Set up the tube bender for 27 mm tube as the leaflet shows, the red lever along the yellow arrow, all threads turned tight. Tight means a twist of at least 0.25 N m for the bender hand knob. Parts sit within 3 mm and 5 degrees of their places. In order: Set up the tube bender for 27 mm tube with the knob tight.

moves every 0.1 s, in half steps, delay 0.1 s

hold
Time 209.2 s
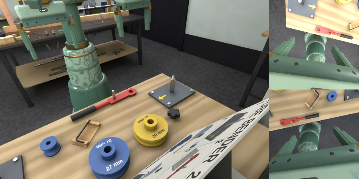C535 R438540360499600500420499440110e373454351 L498537398500600499421499439110e473490467

Le510500502
Le525500509
Le532500510
hold
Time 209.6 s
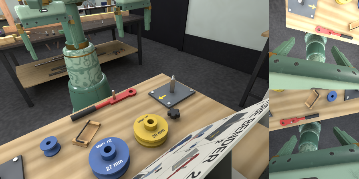C535 R438540360499600500420500440110e373454351 L498537398500600499420500439110e475490467

hold
R498498501
hold
hold
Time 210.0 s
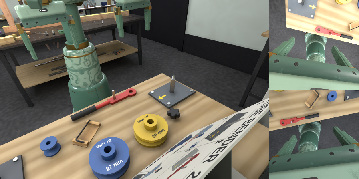C535 R438540360499600500420500440110e373454351 L498537398500600499420499439110e478490468

hold
B501504502
B503513505
B505523508
B507533512
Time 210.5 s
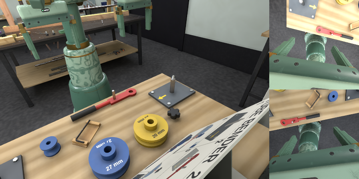C535 R441540362500600501421500439110e380454353 L501537400500600499421500439110e483490471

B509541516
B511549518
B512552519
B512556521
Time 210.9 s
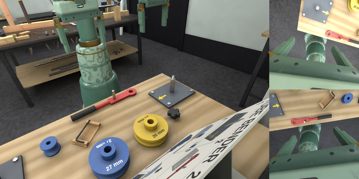C535 R465540372499600500424500435110e405454360 L523537413500600499424500435110e501490484

B512557522
B512557521
L499498503 B512555520
B510548518
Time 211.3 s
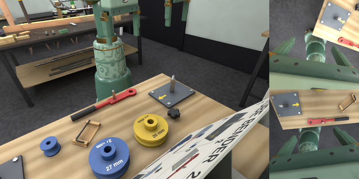C535 R494540387499600500428499430110e434454371 L549538432500600499429499430110e522490501

B509542516
B507533513
B505524509
B503513505
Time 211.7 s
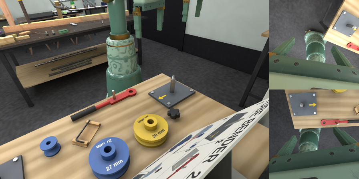C535 R513540398499600500432499427110e452454379 L566537446500600499432499427110e534490512

hold
hold
hold
hold
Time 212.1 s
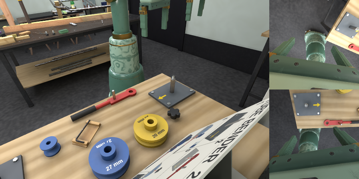C535 R515540399499600500432499427110e453454379 L567537447500600499432499426110e535490513

hold
hold
hold
hold
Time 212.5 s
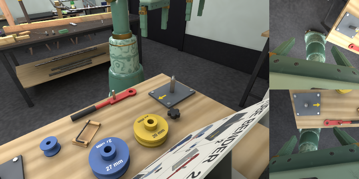C535 R515540399499600500432499427110e453454379 L568537447500600499432499426110e535490513

hold
L501502502
R501498502 L501504502
Re498504496 L500508500e500510500
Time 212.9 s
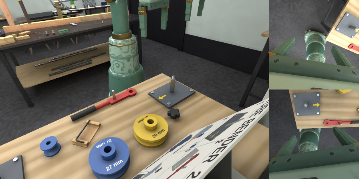C535 R515540399499600500432500427110e453454379 L567538447500600499432499426110e535490513

L498510501e499514498
Re498508494 L498512501e497516499
Re498506494 L500514500e500516500
Re498508494 L500518500e500518500
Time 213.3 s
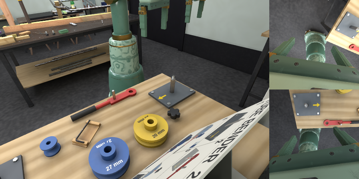C535 R515539399499600500432500427110e452456378 L567540447500600499432499426110e535492513

Re498510494 L500518500e500520500
R500498500e497512493 L500522500e500524500
Re497512493 L500524500e500526500
Re497512493 L500526500e500528500
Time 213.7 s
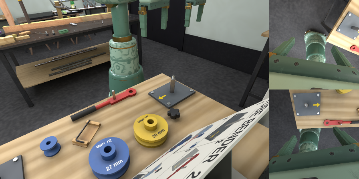C535 R515539399499600500432500427110e452459376 L567545447500600499432499426110e535498512

Re499514492 L498528501e500530500
Re499516492 L499532503e500534500
Re499516492 L501532502e500534500
Re498516490 L500534500e500536500
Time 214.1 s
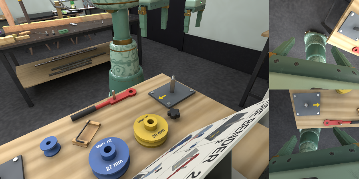C535 R515539399499600500432500427110e451461375 L567551447500600499432499426110e535504513

R498498501e498518490 L500536500e500538500
Re498518490 L500538500e500540500
Re499520492 L500538500e498540501
Re499520492 L498540501e498540501
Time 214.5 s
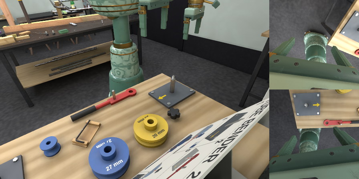C535 R515539399499600500432500427110e451466372 L567561447500600499432499426110e535514512

Re499518492 L498540501e500540500
Re501518491 L501542502e501540502
Re501520491 L501544502e503542501
Re501520491 L500544500e501542502
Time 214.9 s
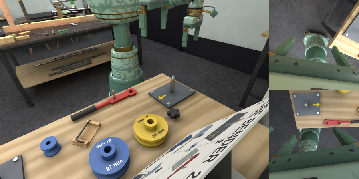C535 R515539399499600500432500427110e450470371 L567570447500600499432500426110e535523513

R498500501e501520491 L500544500e500542500
Re500520494 L498542501e500542500
Re501520493 L498542501e500542500
Re501520493 L500542500e500542500
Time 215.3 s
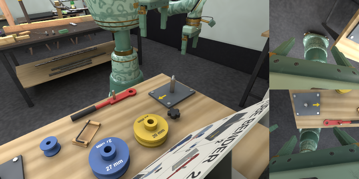C535 R515539399499600500432500427110e450475369 L567580447500600499432499426110e535533513

Re501520493 L500538500e500542500
Re503520492 L500538500e500542500
Re503520492 L498540501e500542500
Re504520494 L498540501e500542500
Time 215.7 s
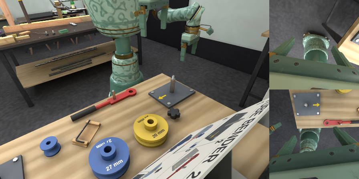C535 R515539399499600500432500427110e450478368 L567588447500600499432499426110e535540513

Re504520494 L500540500e500542500
R498500501e504520494 L500538500e500542500
Re504520494 L500540500e500542500
Re504520494 L498540501e500542500
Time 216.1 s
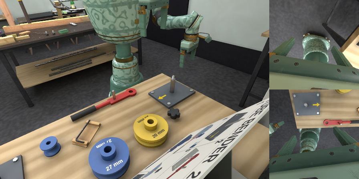C535 R515539399499600500432500427110e451483366 L567597447500600499432499426110e535549513

Re506520493 L500538500e500542500
Re506520493 L501538502e499542498
Re506520493 L500538500e499542498
R500500500e507520495 L500536500e499542498
